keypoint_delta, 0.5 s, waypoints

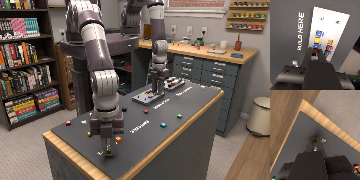R -79 408 477, 0 100 0, -100 0 -7, 14. L 117 395 902, 0 100 -1, -76 1 65, 24. Base. Camera 1283, 0 40 92, 100 -1 0

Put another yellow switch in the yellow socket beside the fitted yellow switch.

R510464534486501501516501496 L512465502501499501500499499 B500500500
